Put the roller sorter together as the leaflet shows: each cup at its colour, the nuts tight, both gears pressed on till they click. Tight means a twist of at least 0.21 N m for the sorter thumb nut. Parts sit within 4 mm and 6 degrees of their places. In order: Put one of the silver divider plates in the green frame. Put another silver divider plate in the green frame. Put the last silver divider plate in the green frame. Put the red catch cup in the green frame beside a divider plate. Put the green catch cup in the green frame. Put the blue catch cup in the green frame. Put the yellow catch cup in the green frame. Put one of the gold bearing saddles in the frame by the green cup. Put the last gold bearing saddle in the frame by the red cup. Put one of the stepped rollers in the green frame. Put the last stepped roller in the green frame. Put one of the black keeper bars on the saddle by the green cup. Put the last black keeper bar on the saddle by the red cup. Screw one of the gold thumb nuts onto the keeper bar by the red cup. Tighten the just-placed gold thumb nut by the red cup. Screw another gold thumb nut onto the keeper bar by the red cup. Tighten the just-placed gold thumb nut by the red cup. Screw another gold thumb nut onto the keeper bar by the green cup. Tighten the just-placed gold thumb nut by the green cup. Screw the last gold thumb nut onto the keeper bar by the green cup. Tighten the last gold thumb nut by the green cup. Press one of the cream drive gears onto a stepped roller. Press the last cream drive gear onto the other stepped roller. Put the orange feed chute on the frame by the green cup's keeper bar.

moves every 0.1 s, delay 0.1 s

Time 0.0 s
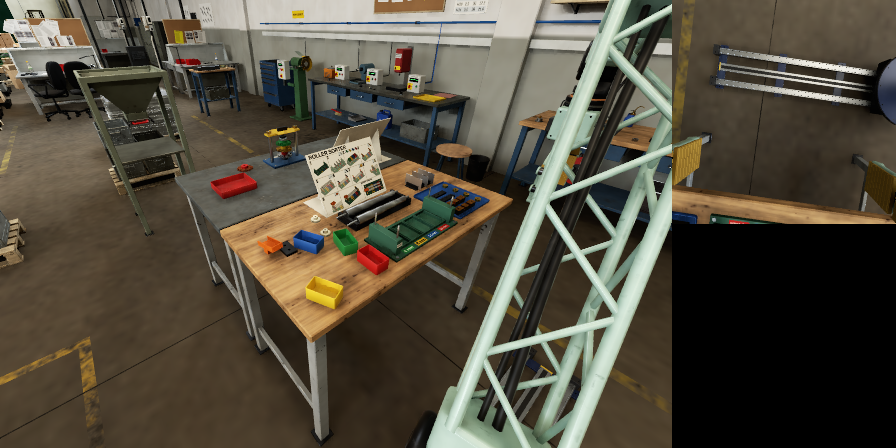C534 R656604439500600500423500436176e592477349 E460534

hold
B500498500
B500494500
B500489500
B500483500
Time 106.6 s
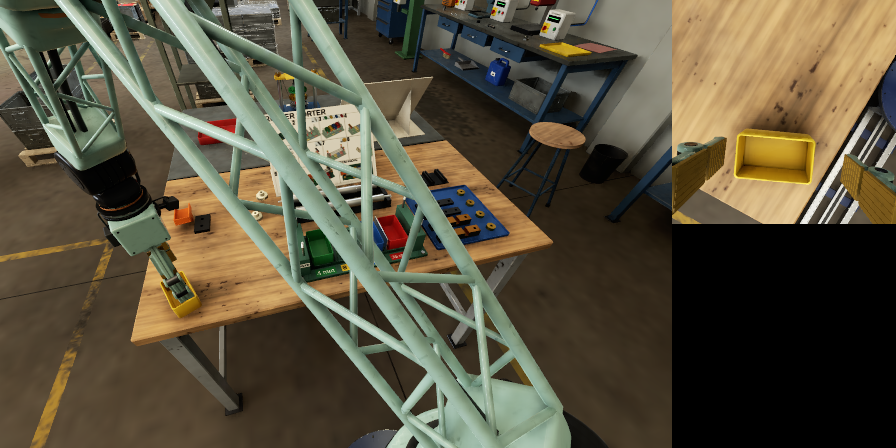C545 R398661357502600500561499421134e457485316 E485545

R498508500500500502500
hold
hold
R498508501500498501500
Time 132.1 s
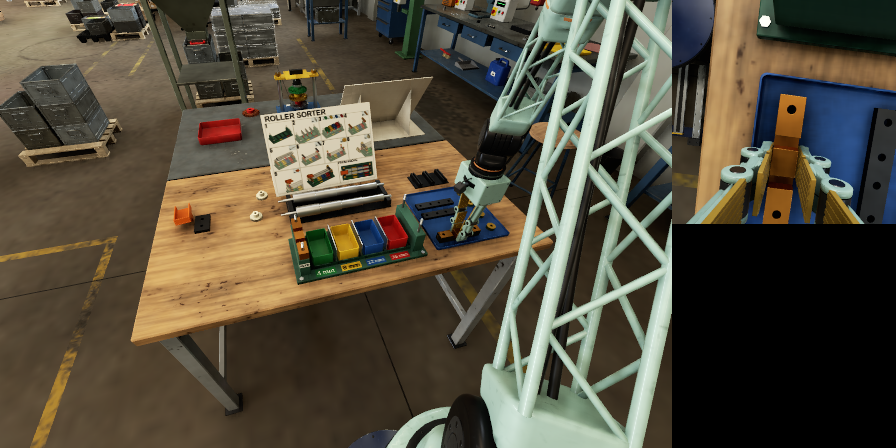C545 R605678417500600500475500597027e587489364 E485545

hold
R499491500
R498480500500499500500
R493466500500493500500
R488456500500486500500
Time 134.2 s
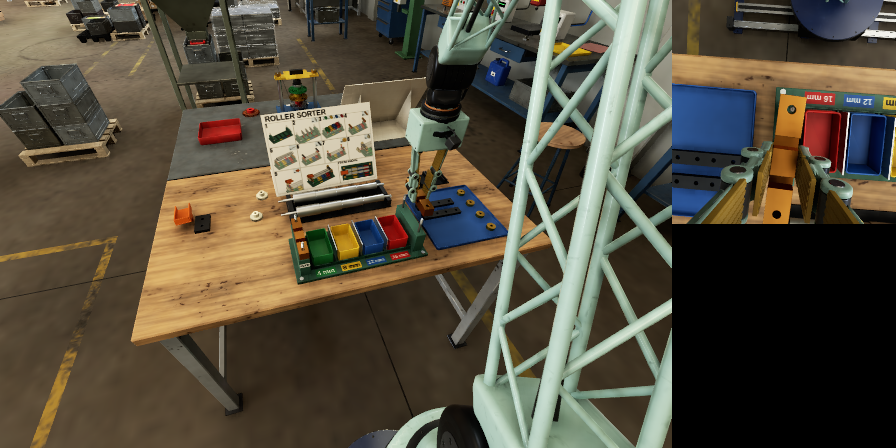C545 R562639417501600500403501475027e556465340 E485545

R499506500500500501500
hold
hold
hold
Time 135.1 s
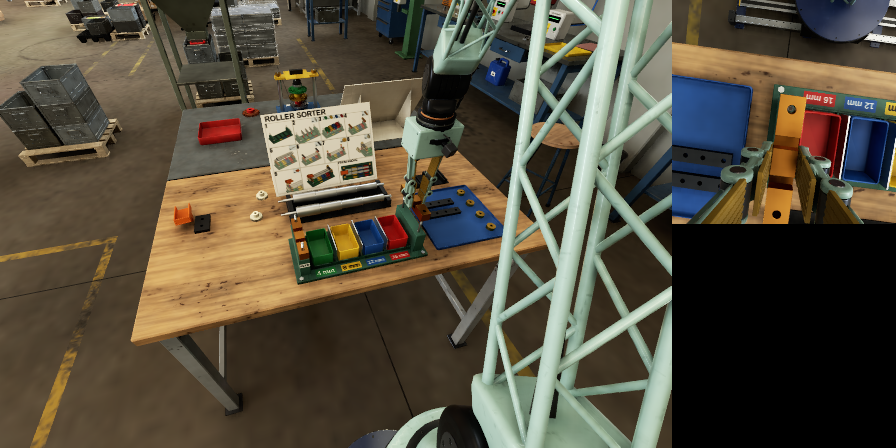C545 R562644417500600500403500474027e556467343 E485545

R500503500
R500503500
R500503500
R500503499
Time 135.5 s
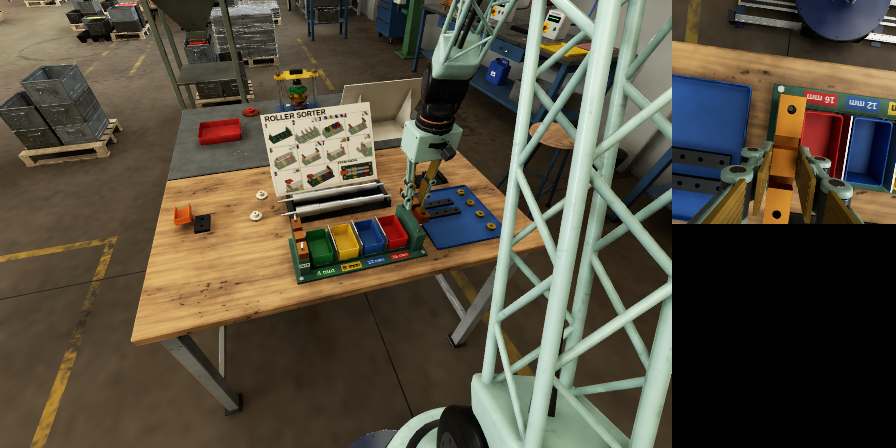C545 R562646417500600500403500474027e557468345 E485545

R500503499
R500503500
R500503500
R500503500
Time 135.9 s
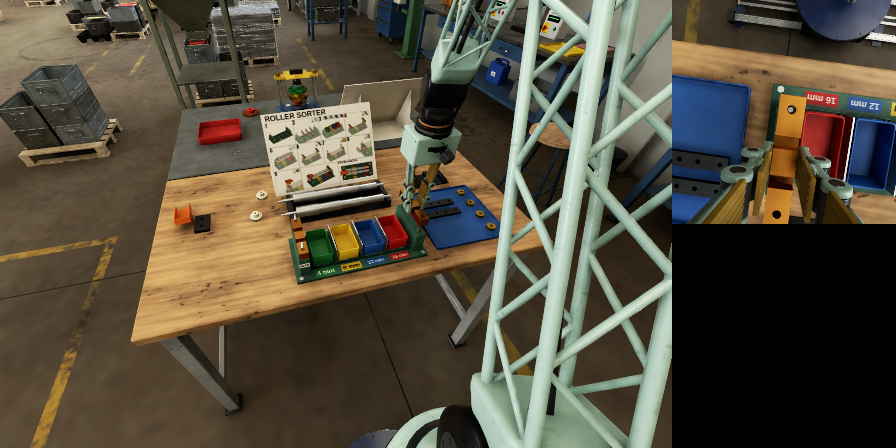C545 R562648417500600500403500474027e557469346 E485545

R500503500
R500503500
R500503500
R500503500
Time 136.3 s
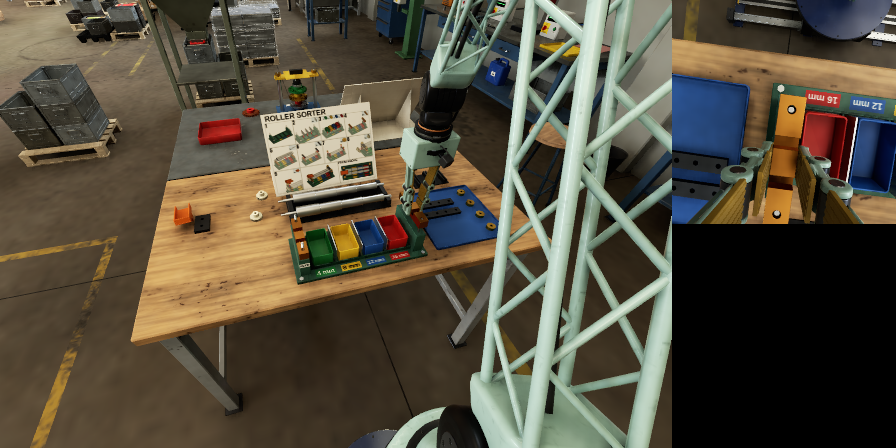C545 R562650417500600500403500474027e557470347 E485545

R500503500
R500503500
R500502500
R500502500
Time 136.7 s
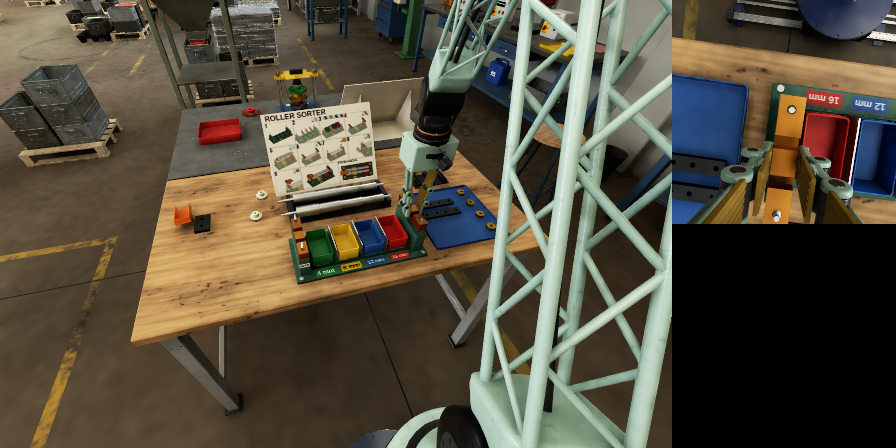C545 R562653417500600500403500474027e557472350 E485545

R500503500
R500503500
R500503499
R500503499
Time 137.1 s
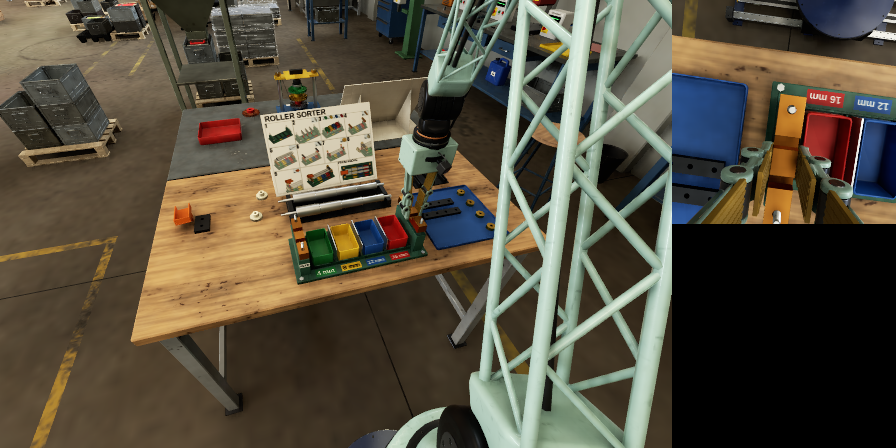C545 R562655417500600500403500474027e557473351 E485545

R500504500
R500503500
R500503500
R500502500
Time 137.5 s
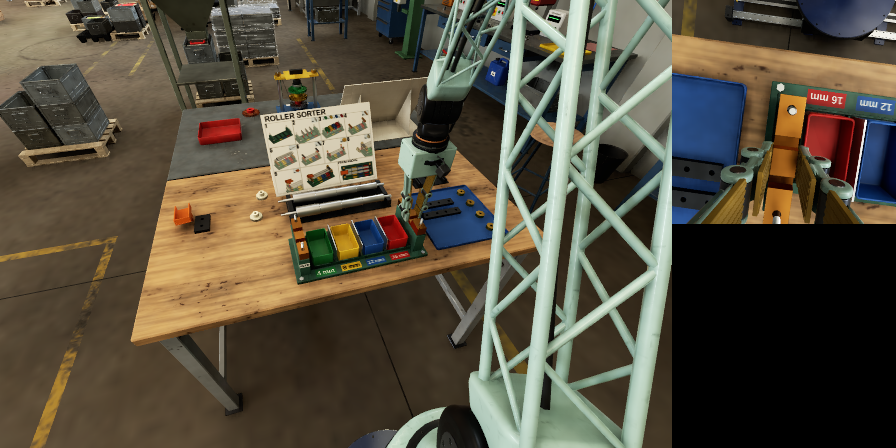C545 R562658417500600500403500474027e557474352 E485545

R500501500
hold
R500498500
hold
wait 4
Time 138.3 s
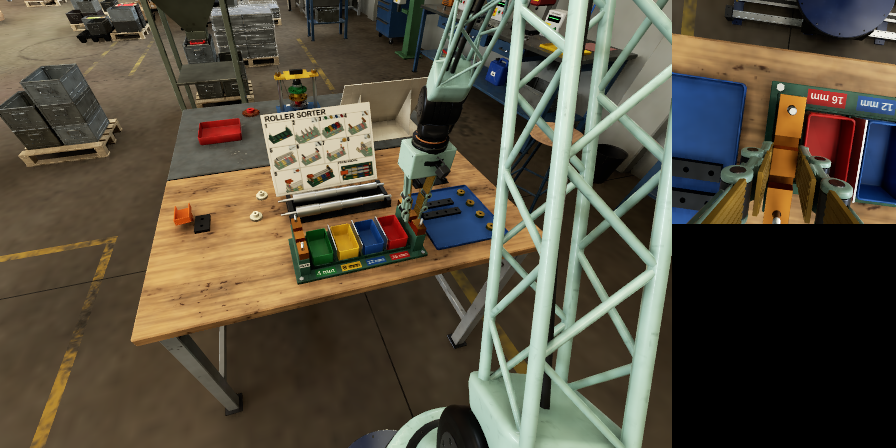C545 R562658417500600500403500474027e557474353 E485545

R500500500500500500512
hold
hold
hold
R500496500
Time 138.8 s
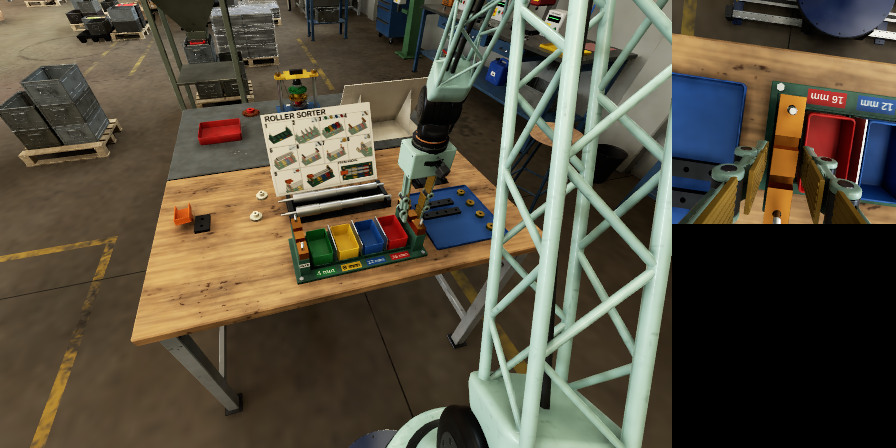C545 R562658417500600500403500474040e557474353 E485545

R500487500
R500475500
R499463500
R492461504500495500514
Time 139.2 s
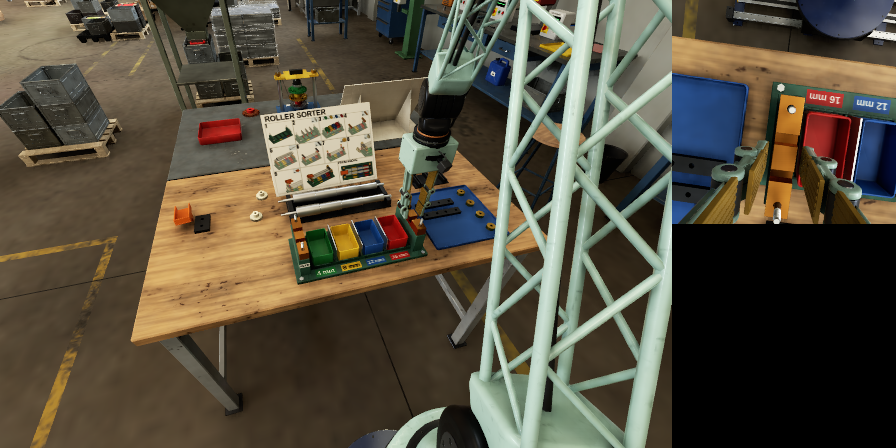C545 R562652417500600500403500474040e557471349 E485545

R481469509499486500500
R471484515499478500500
R463497519499472500500
R458505521499469500500
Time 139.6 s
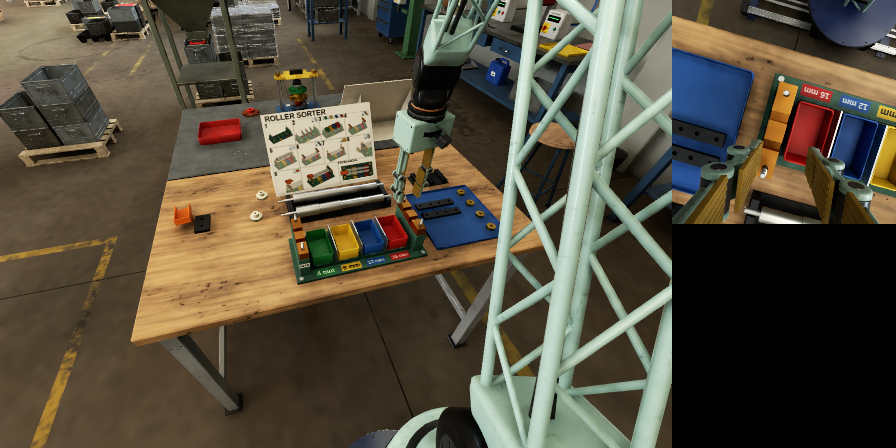C545 R552638422500600501413500452054e550467343 E485545

R457510523500468500500
R458512521500469501500
R458514521501469501500
R457517522501469502500
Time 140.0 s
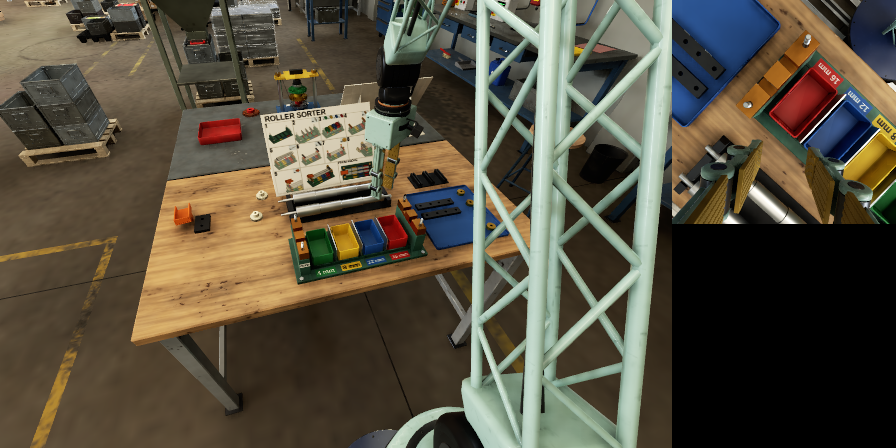C545 R536642430501600499441500420054e542472350 E485545

R457517521501469502500
R458517522501468502500
R458518522501468501500
R460519520501470501500
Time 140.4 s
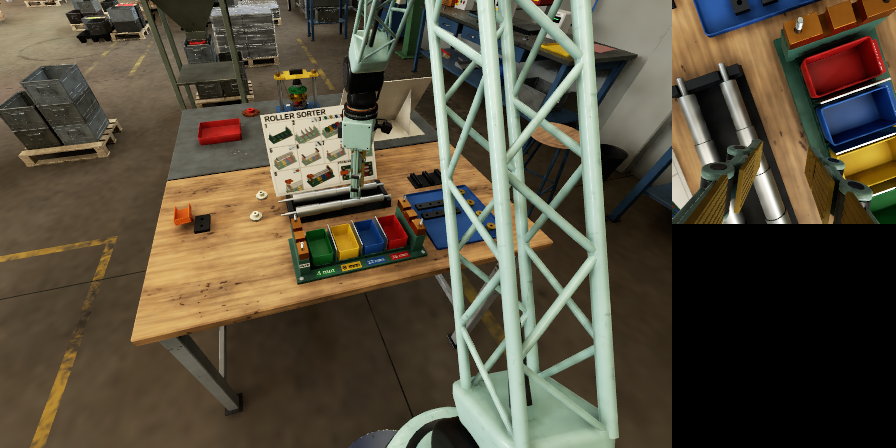C545 R515650440501600498491499400054e528483361 E485545

R464520518502473502500
R475519513502480502500
R488518506
R496514503
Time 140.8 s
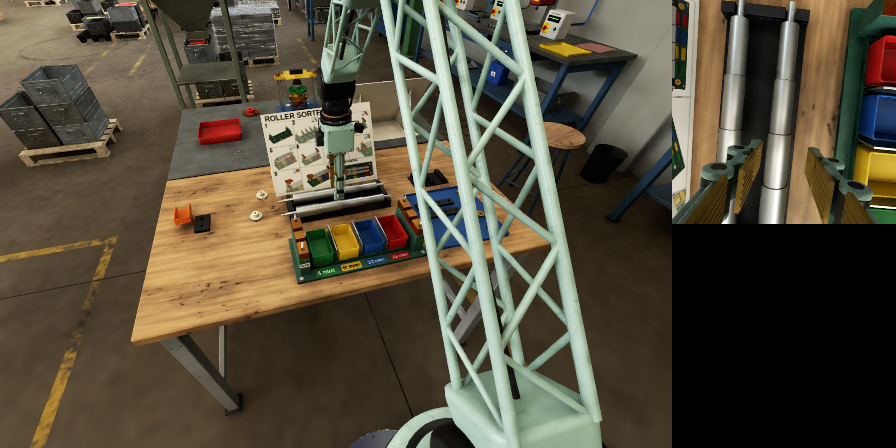C545 R502657447502600499525498403054e521489367 E485545

hold
R500501500501500501500
hold
R500500500
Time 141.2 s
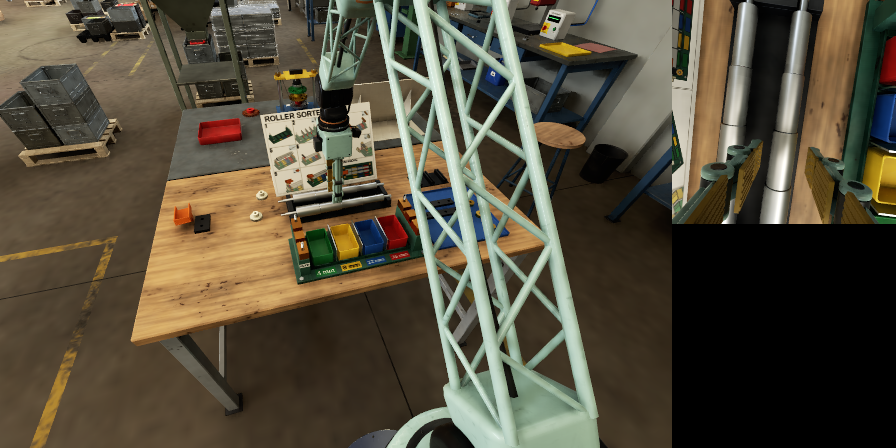C545 R501661448501600500526500404054e521491368 E485545

R500504500
R500513500
R500521500
R500523500
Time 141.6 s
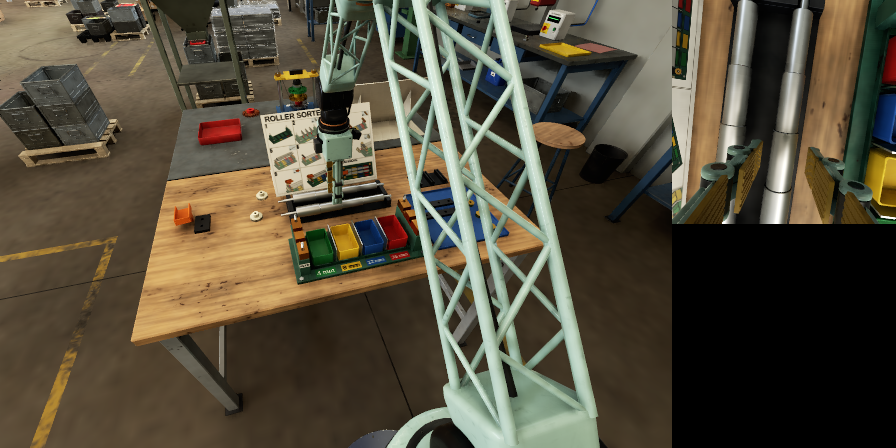C545 R501663448500600500526500403054e521493369 E485545

R500521500
R500518500
R500512499
hold
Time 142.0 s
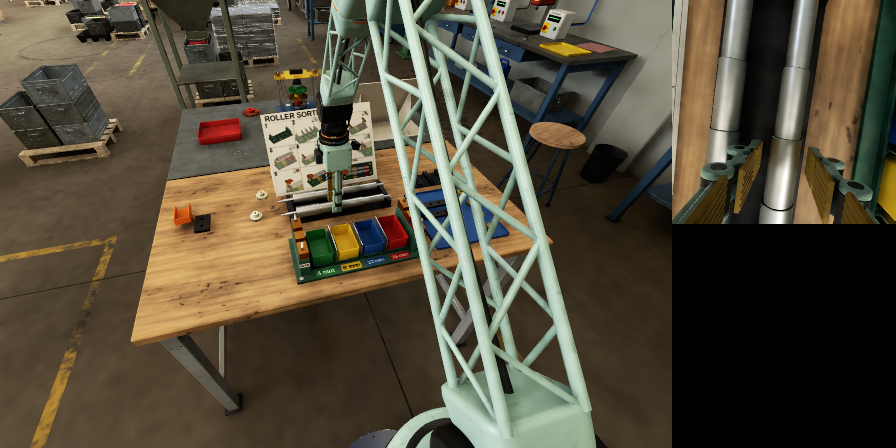C545 R501673447500600500526499403054e519498374 E485545

R500501500
hold
R500500500500500500472
hold
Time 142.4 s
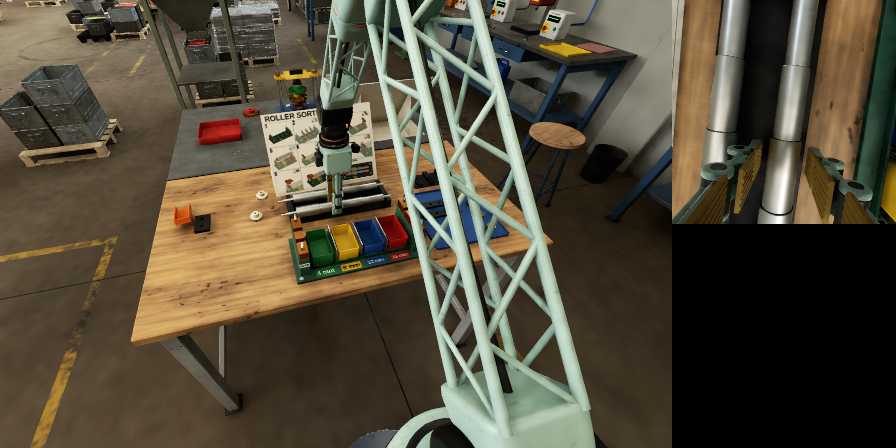C545 R501674447500600500526500403054e519498374 E485545

hold
hold
hold
hold
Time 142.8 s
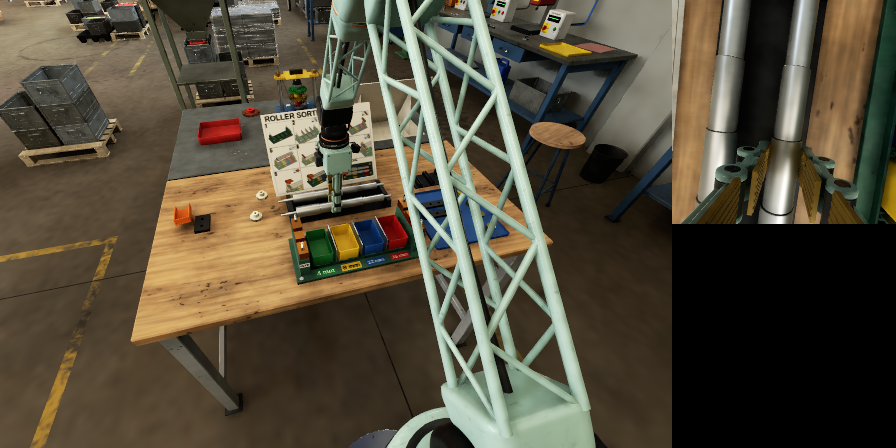C545 R501674448500600500526500403035e519498374 E485545

hold
hold
R500491500
R500480500
R501464497
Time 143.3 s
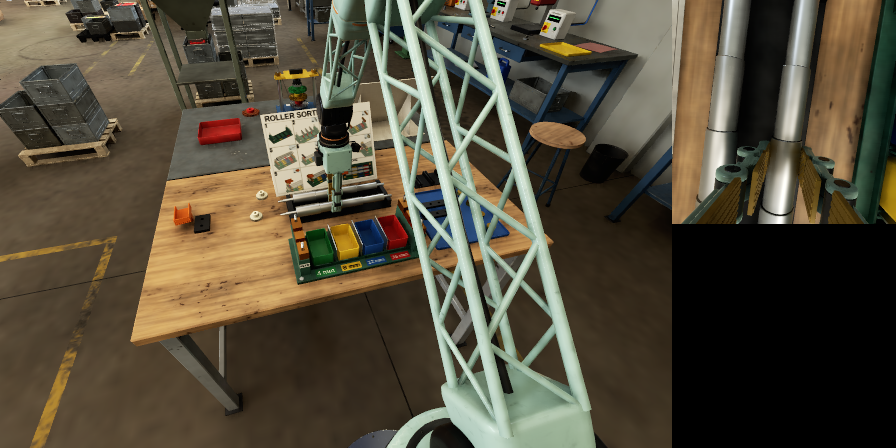C545 R501671447500600500526500403035e520497373 E485545

R502452492
R505450483
R507454475
R508459470
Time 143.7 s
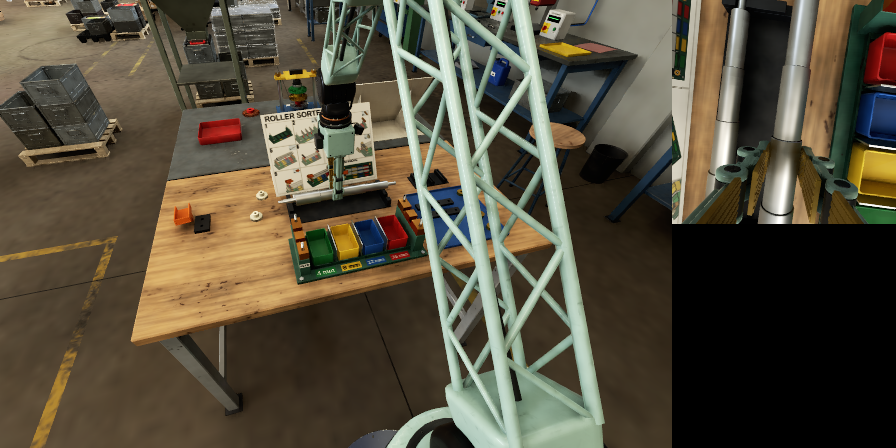C545 R503652440500600501526501403035e523482359 E485545

R509460467
R510464464
R511470460
R512480456
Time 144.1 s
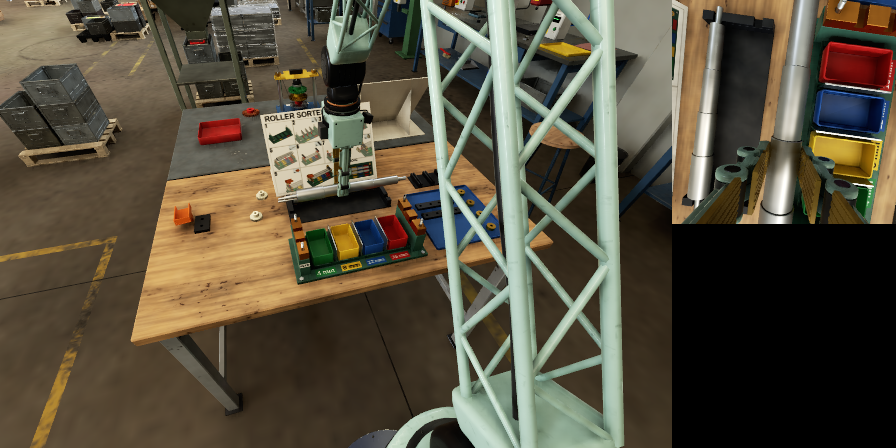C545 R507639427500600502526502404035e526472347 E485545

R513489453
R513494452
R512497454
R509508466
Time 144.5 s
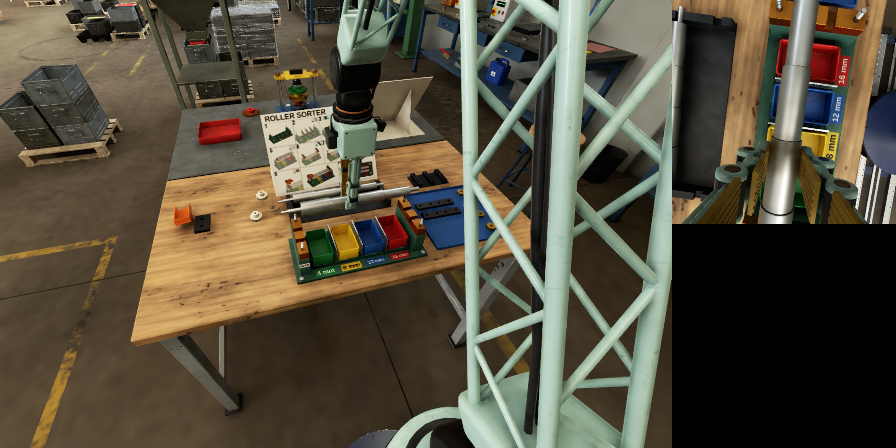C545 R513635404500600502526502404035e531460329 E485545

R506519480
R503527491
R501527497
R500520500
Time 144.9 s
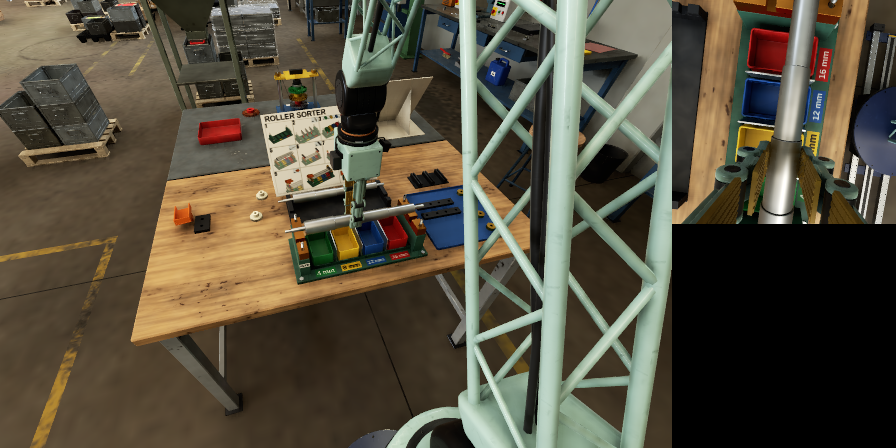C545 R514645398500600500526500403035e530462332 E485545

R500512500
R500504499
hold
hold
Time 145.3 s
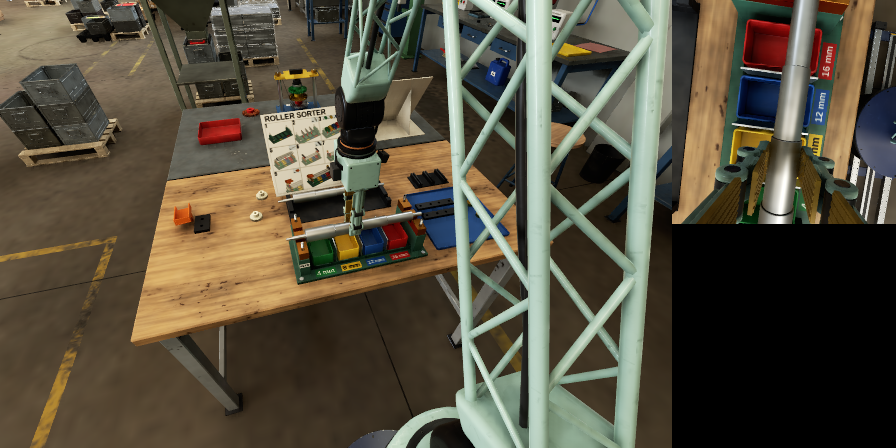C545 R514651398500600500526500403035e529465338 E485545

hold
hold
R499499500
R499501500
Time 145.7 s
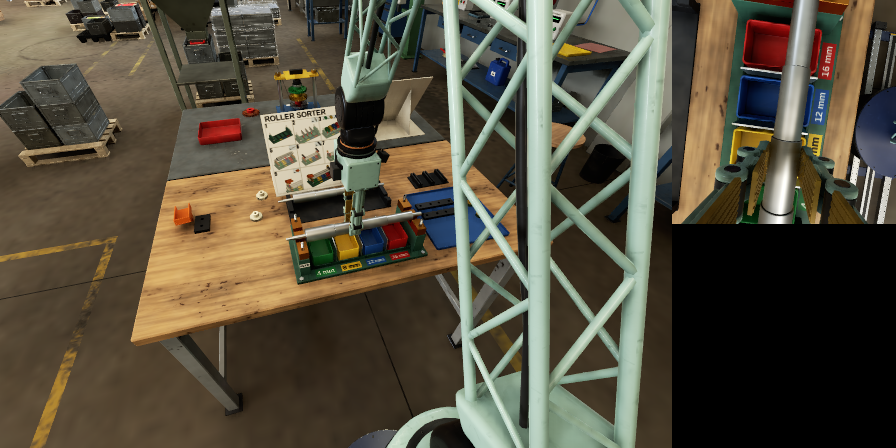C545 R514651398500600500526500403035e529465338 E485545

R499502500
R500502500
R500502500
R500502500
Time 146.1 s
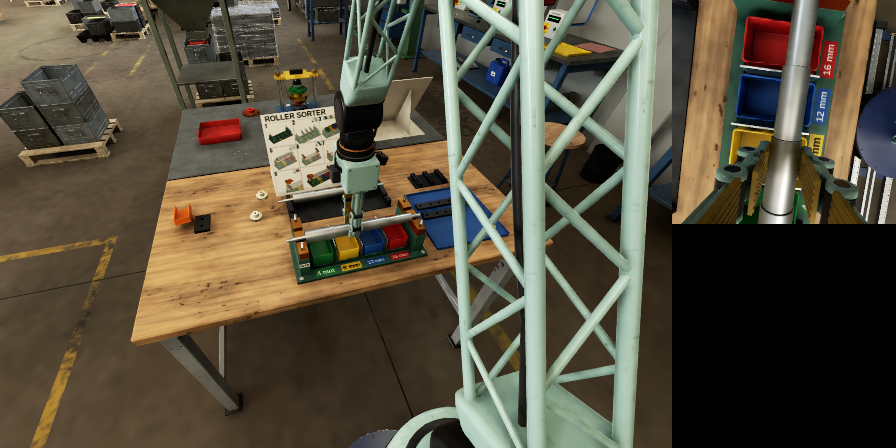C545 R514653398500600500526500403035e528467340 E485545

R500502500
R500502500
R500502500
R500502500
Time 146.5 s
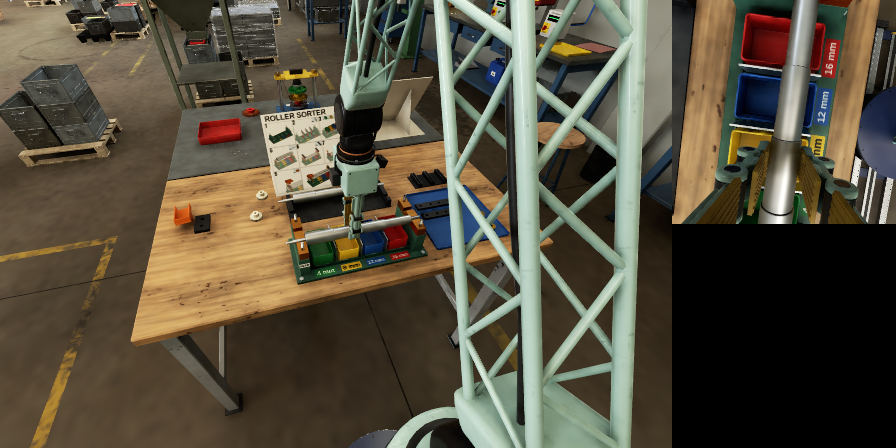C545 R514655398500600500526500403035e528468341 E485545

R500502500
R500501500
R500501500
R500497500
hold
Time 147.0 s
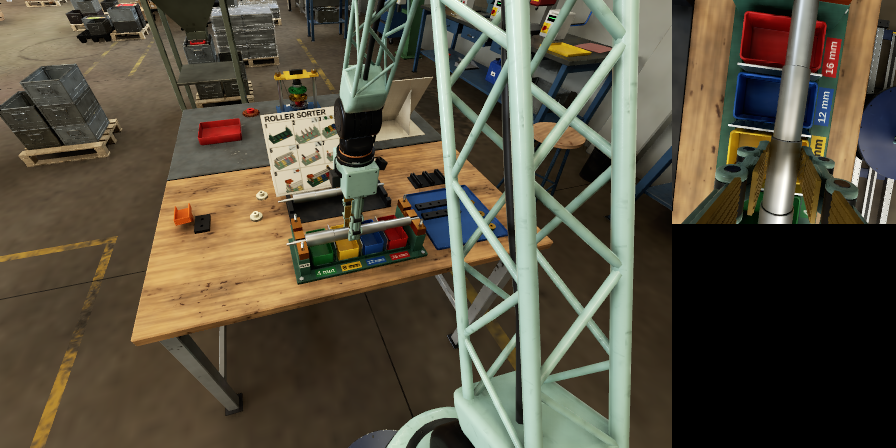C545 R514656398500600500526500403035e528468343 E485545

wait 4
R500500500500500500510
R500500500500500500507
hold
hold
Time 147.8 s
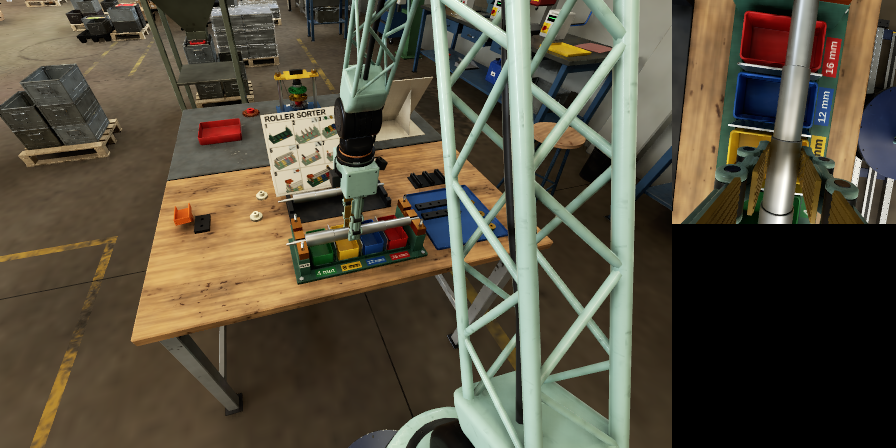C545 R514656398500600500526500403042e528468343 E485545

R500498500
R500491499
R500481501500500500512
R498470509
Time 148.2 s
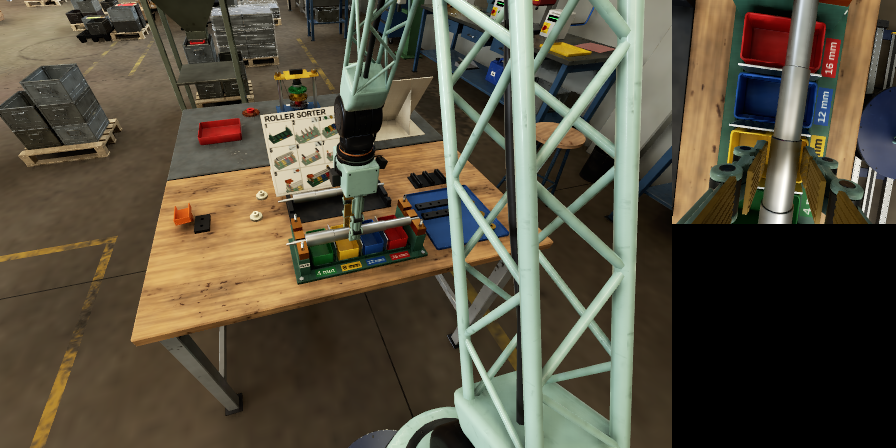C545 R514654398500600500526500403042e528467341 E485545

R495468519
R491482532
R488499544
R487509550
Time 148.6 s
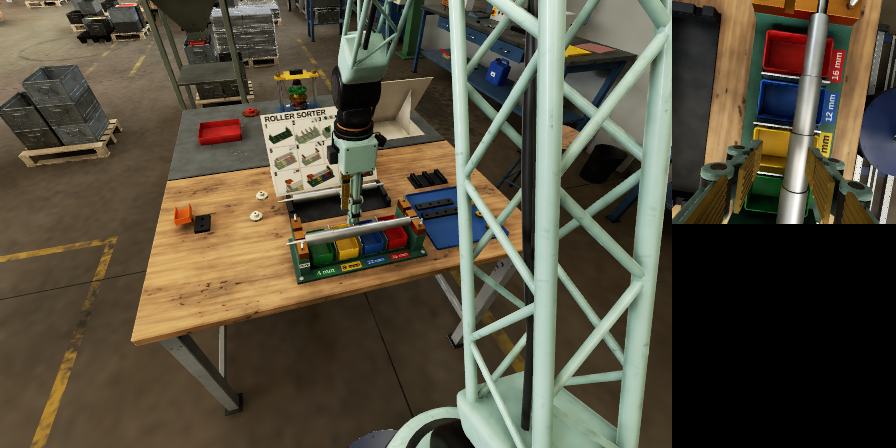C545 R511643409500600500526500403054e528467340 E485545

R487510550
R487511549
R487513549502500501500
R487513549
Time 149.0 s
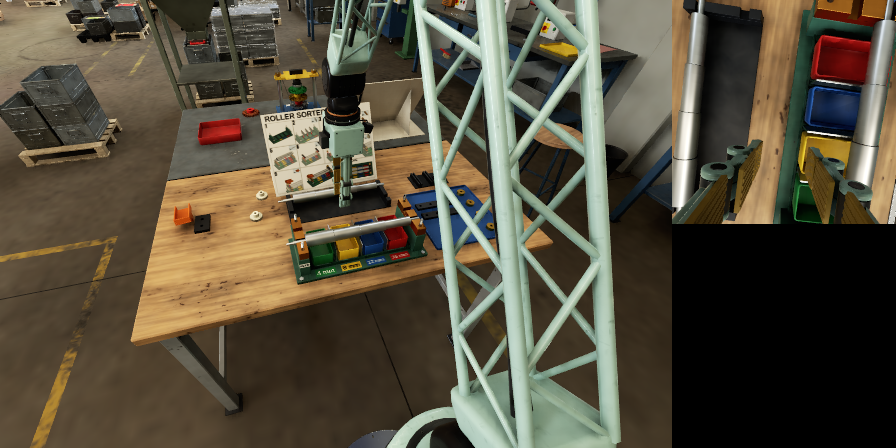C545 R506646428501600498526498404054e525475352 E485545

R487514550
R487514549
R488513547
R488515545
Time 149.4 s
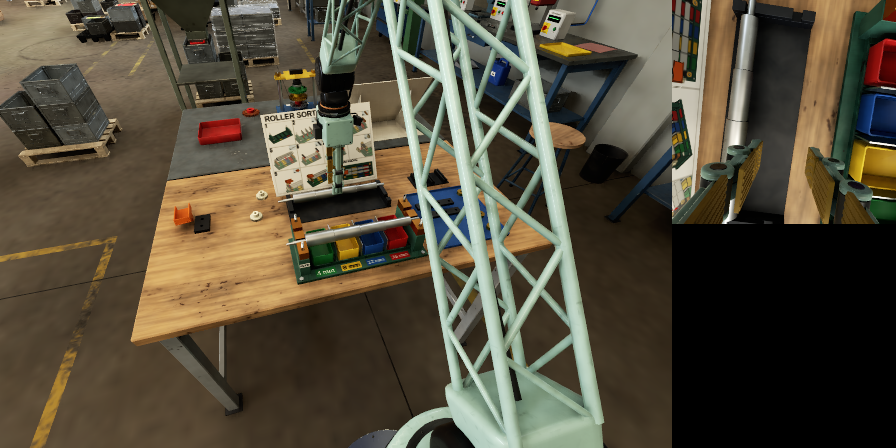C545 R500652449500600498526498404054e522488366 E485545

R490518538
R494519522
R497517509
R499509502
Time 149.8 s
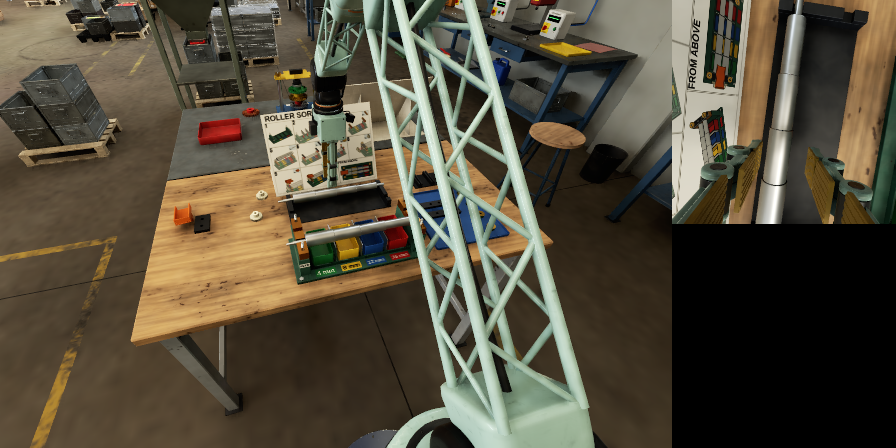C545 R496659465500600498526498404054e519502377 E485545

hold
hold
R500501500
hold
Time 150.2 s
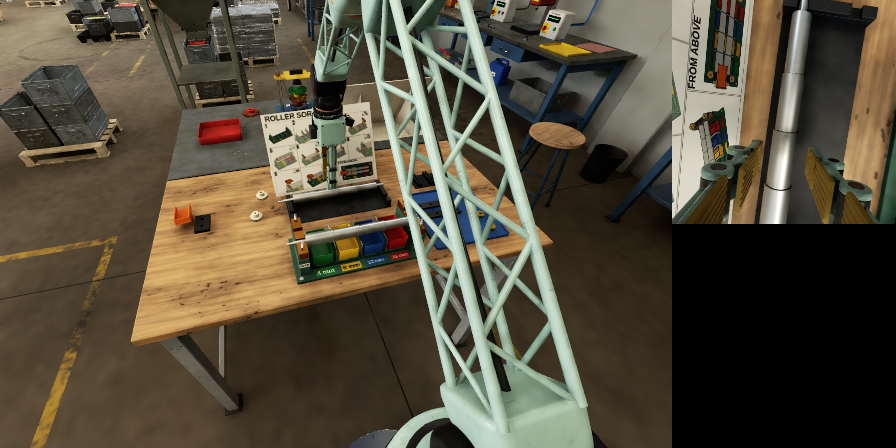C545 R496661465500600500526500403054e519501377 E485545

R500501500
R500501500
hold
hold
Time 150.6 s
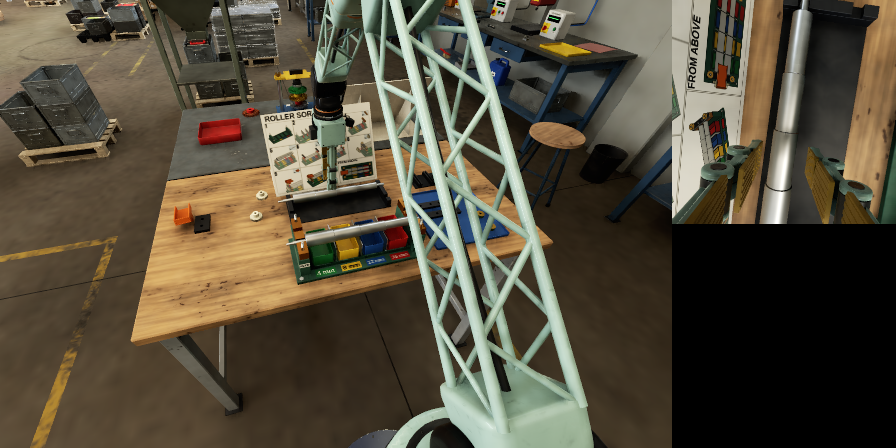C545 R496661465500600500526500403054e519502377 E485545

R500502500
R500509500
R500517500
R500522500
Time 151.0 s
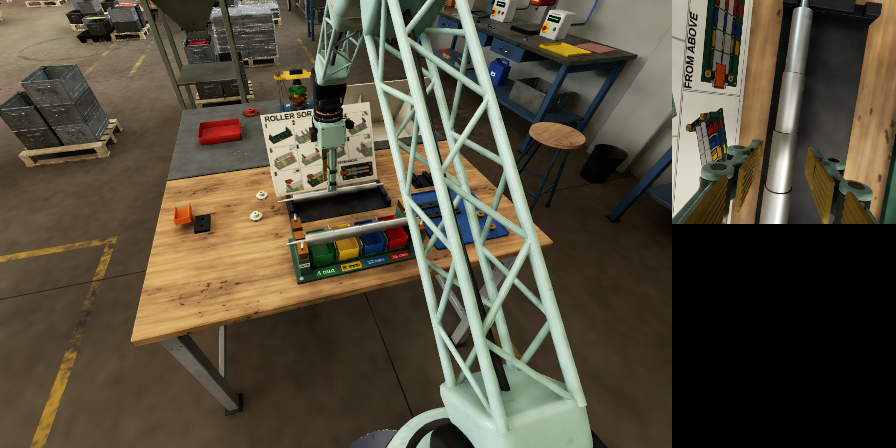C545 R496664465500600500526500403054e519502378 E485545

R500522501
R500519501
R500515500
R500508500
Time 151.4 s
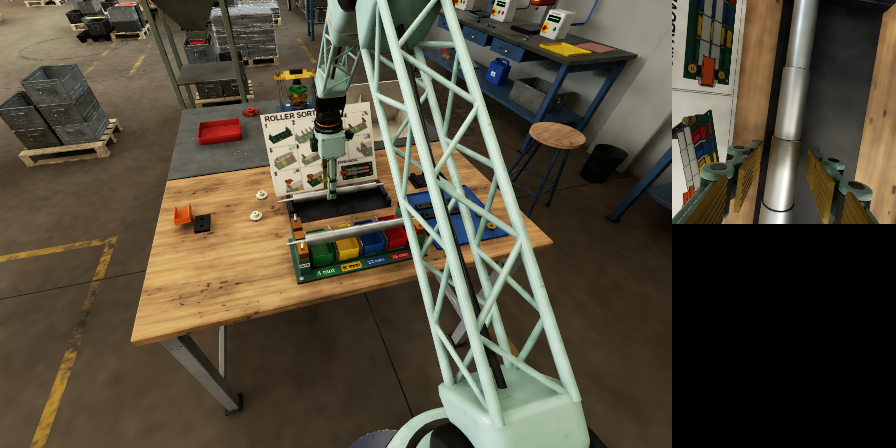C545 R496674465500600499526500403054e518509382 E485545

R500502500
hold
R500499500500500500472
R500500500
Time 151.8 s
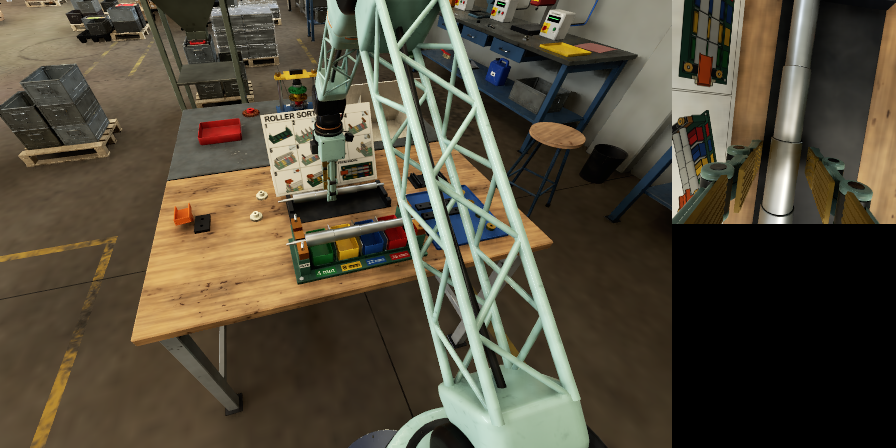C545 R496674466500600500526500403054e518509382 E485545

hold
hold
hold
hold
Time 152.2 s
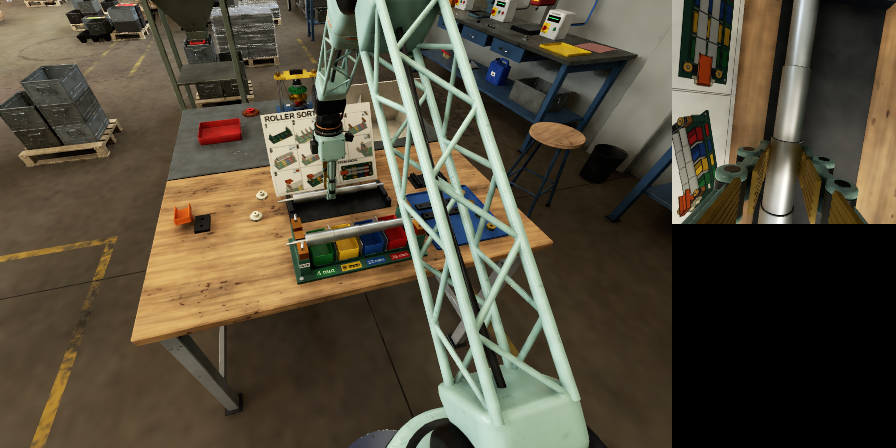C545 R496674465500600500526500403035e517509382 E485545

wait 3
R500491500
R500480499
R501463495499500500500
R503451489497500499500
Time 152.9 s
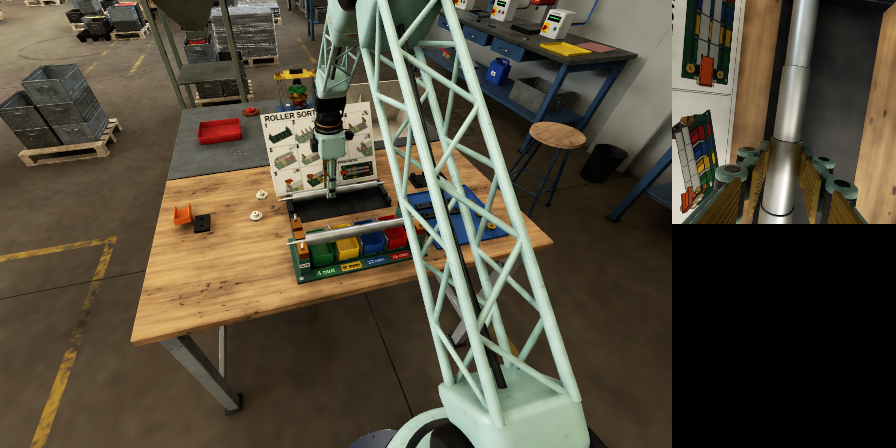C545 R496669465500600500526500403035e518504379 E485545

R507455476491500497500
R509463465485500496500
R511470459482500495500
R512471456482500495500
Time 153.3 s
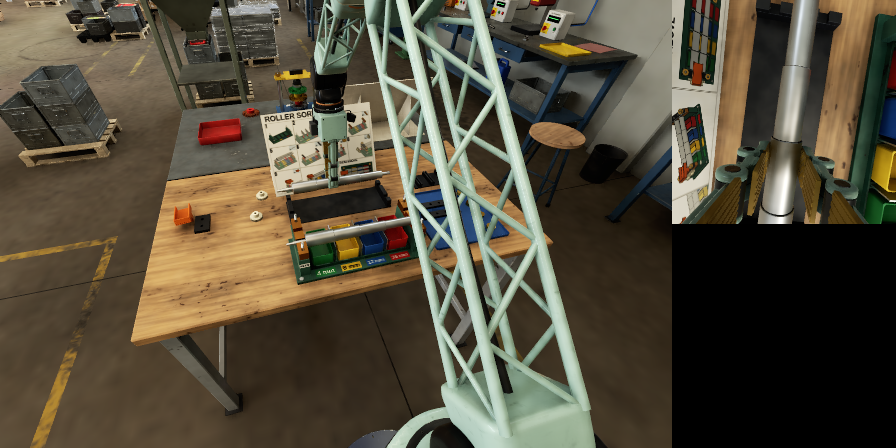C545 R499652453504599485526485405035e520497373 E485545

R512471455482500495500
R512472455481500495500
R512475455480500495500
R512480455480501495500
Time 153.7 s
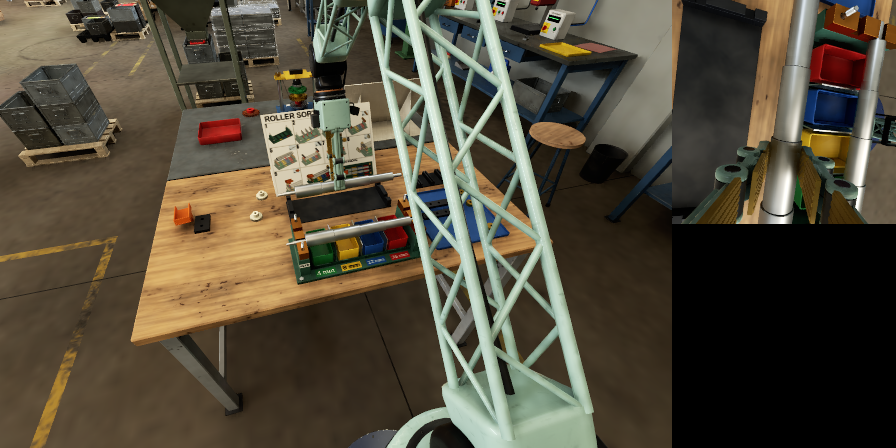C545 R505640433510592461524460412035e520496372 E485545

R512487456480501494500
R511495459481500495500
R508508470486499496500
R505518481491500497500
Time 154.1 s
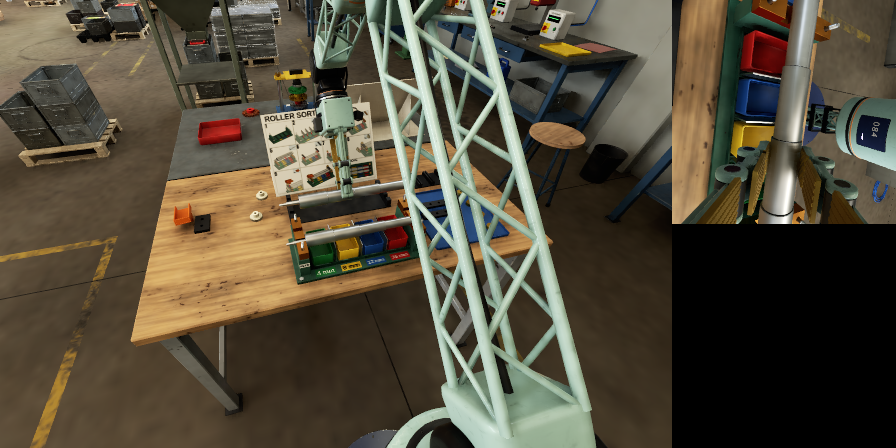C545 R509636417515580442521440423035e519498374 E485545

R502525491
R501528497498500500500
R500522499
R500515500
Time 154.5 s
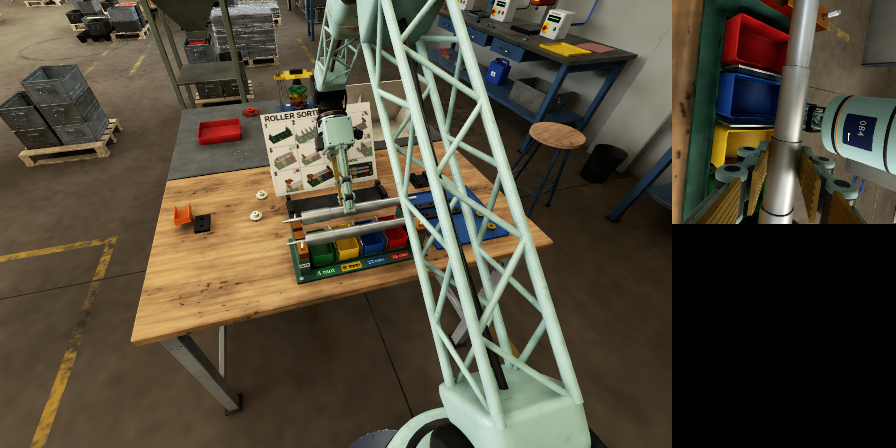C545 R511649412517574435519433429035e518508382 E485545

R500505501
hold
R500497500
hold
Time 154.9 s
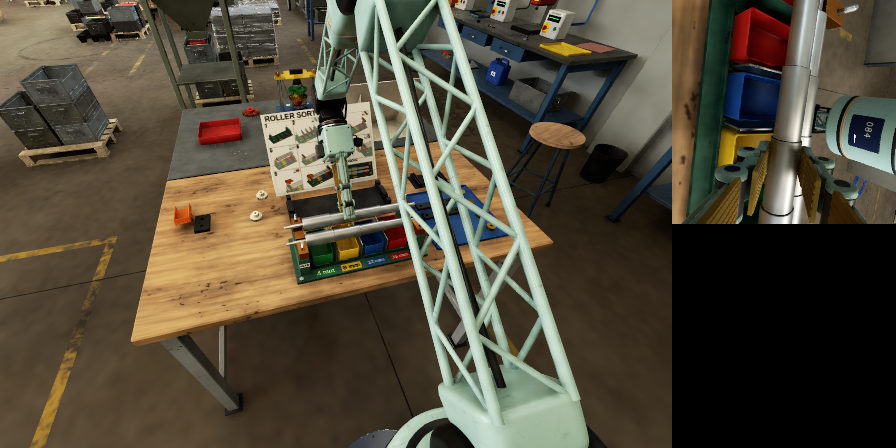C545 R511652412517574435519433428035e517509382 E485545

hold
hold
R500497500
R500496500
hold
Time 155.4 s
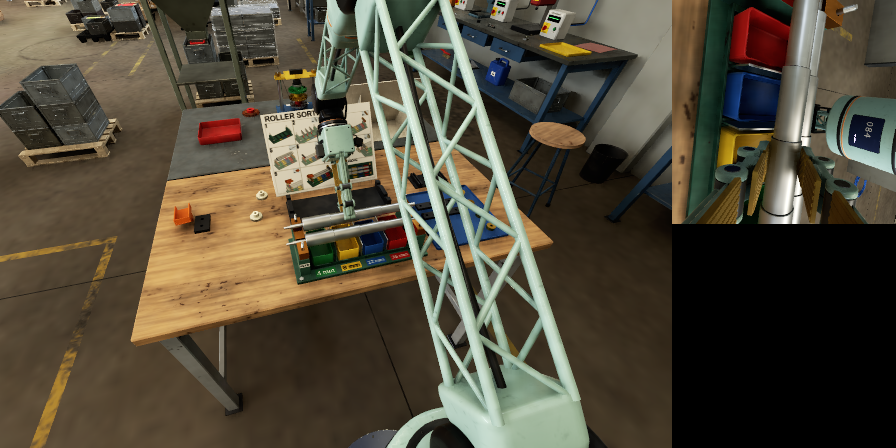C545 R511652411517574436519433428035e517509382 E485545

hold
hold
R500499501
R500501500
R500502500
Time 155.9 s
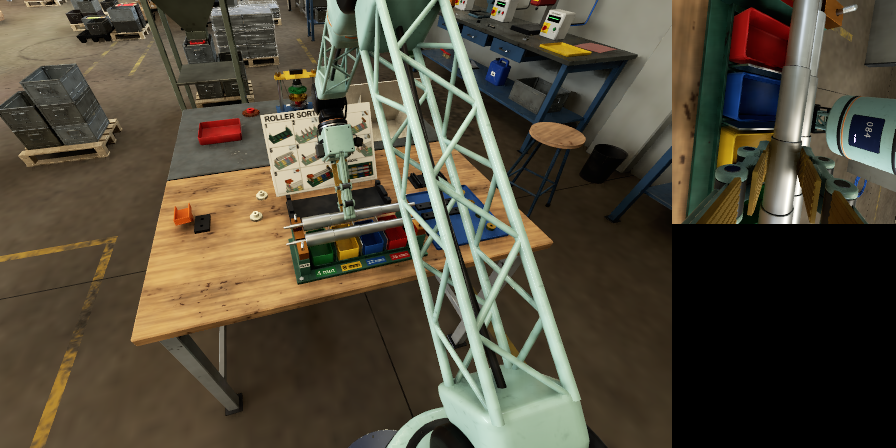C545 R511652412517574436519433428035e517509382 E485545

R499503500
R499503501
R500503500
R500502500
